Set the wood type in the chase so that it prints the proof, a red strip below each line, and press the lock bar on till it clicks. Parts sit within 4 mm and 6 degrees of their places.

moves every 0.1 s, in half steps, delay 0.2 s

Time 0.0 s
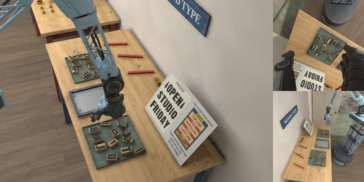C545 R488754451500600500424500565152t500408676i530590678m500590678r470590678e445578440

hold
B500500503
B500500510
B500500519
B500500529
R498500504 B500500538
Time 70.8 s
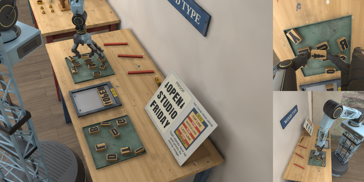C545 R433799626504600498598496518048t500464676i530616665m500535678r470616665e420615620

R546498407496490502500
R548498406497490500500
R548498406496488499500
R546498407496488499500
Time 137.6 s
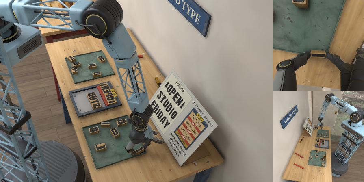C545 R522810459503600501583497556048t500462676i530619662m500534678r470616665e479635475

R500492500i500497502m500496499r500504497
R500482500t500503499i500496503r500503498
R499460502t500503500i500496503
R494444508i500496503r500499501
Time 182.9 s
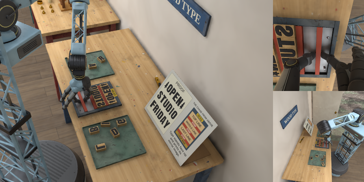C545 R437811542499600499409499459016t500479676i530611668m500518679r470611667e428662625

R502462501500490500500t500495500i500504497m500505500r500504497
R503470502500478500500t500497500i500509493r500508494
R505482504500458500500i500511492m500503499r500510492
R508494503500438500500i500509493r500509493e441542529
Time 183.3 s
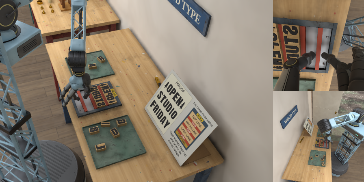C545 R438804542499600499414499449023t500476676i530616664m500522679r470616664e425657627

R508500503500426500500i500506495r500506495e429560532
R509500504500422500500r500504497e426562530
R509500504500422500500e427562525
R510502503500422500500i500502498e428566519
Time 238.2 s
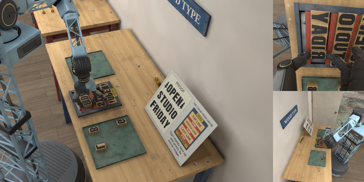C545 R446808535502600502591497541048t500463676i530611667m500535678r470611668e403694631

R499482502t500498500m500501500
R495464506500496500500t500498500m500501500
R486460532500480500500t500497500i500506496m500503500r500506496e452476521
R472468561500464500500i500510493r500510493e412474532
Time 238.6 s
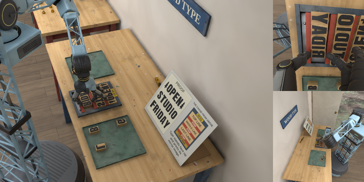C545 R445804536502600502591497542050t500462676i530611667m500535678r470611668e403691632

R461480586500450500500t500498500i500511492r500510492e413438537
R456492599500442500500i500508494e435402531
R455496604500438500500i500505496r500505496e437388528
R455496604500438500500e409420522
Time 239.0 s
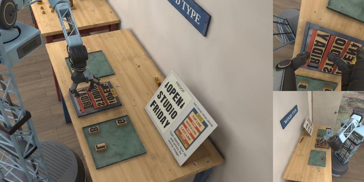C545 R437800555501600503566497575055t500460676i530623659m500538678r470619662e386679639

R453494604500440500500i500501499r500505496e375452517
R454494605500440500500
R455496604500438500500
R455496604500438500500i500502498
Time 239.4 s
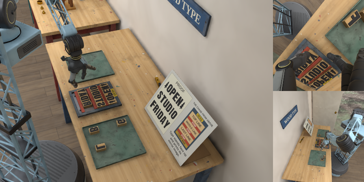C545 R428799575500600503532497595055t500460676i530624658m500538678r470624658e362666643

R454496603500440500500i500502498r500502498
R455496601501442498500
R461496593503446500500
R466498579502454501500i500503497r500503497e429494482
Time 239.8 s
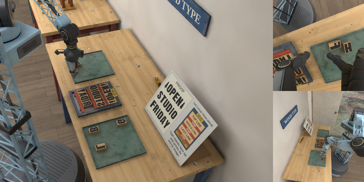C545 R418798597499600503486497599055t500460676i530623659m500538678r470623659e336661640

R477510551500470500500
R491518523501486498500
R500518507
R502512501502500501500
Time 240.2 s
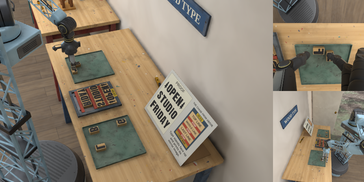C545 R412799609499600503462497593055t500460676i530623659m500538678r470623659e325662637

R500506500
hold
hold
hold
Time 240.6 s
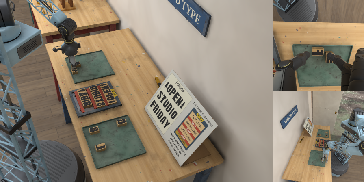C545 R412801609499600503462497593055t500460676i530623659m500538678r470622659e326663637

R501512498
R501526498500498500500
R501534498
R501534498
R501528498
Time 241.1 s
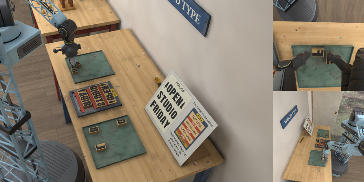C545 R412805609498600503462497592055t500460676i530623659m500538678r470622659e327667637

R503520500
R500510500
R500504500
hold
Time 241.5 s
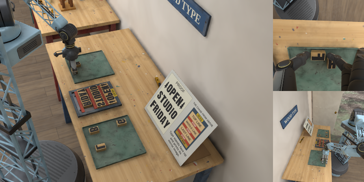C545 R413810609498600503462497592055t500460676i530623659m500538678r470622659e328671637

hold
Rt500502500i500502498m500498500r500502498
Rt500505500m500495500
Rm500495500
Rt500505500m500495500
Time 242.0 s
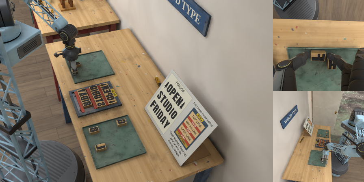C545 R413811609498600503462496592054t500460676i530622659m500537678r470622659e328671637

Rt500501500m500498500
Rt500501500i500501499m500497499r500501499
Ri500499500r500500499
Rt500502499m500496499r500499500
Ri500500499
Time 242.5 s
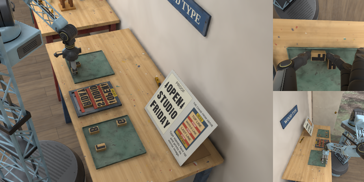C545 R413811609498600503462496592048t500463676i530620661m500534678r470620661e328671637

hold
hold
R500490500t500503500i500504497m500495499r500504497
R500480500i500503497r500503497
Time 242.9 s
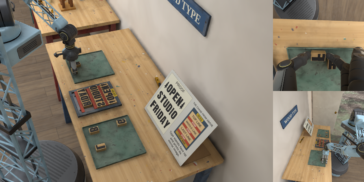C545 R413811609498600503462496592048t500463676i530615665m500534678r470615665e328671637

R501460498i500503498r500502498
R503446492500504500500i500501499e494460501
R514450468499518502500i500496502r500495503e512466507
R526468442499532502500i500497502r500494504e548482513
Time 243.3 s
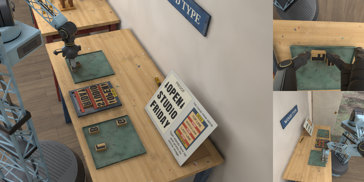C545 R413803608499600503463496593047t500463676i530618663m500534678r470617663e327665637

R540484420499544504500i500496503e581492522
R545492406499552504500i500496503e602508521
R543498398499554504500e617516517
R542498399499554504500e625514513
